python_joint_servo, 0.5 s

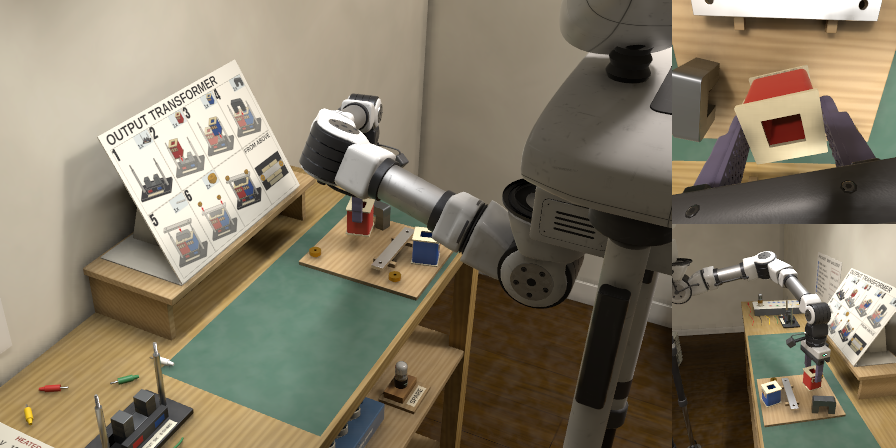R joints -3 106 108 84 72 75 -92, 706 -349 98, 1 0 -100, -26 97 0, 56. Torso joints 660. Base. Camera 16 1046 1016, 40 -75 -52, -88 -47 0
arm.servo_j([-0.048, 1.846, 1.881, 1.471, 1.264, 1.303, -1.600])
arm.gripper.move(0.056)
torso.move(0.660)
base.move(0.000, 0.000, 0.000)

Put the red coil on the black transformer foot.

arm.servo_j([-0.376, 1.908, 1.668, 1.658, 1.251, 1.453, -1.157])
arm.gripper.move(0.044)
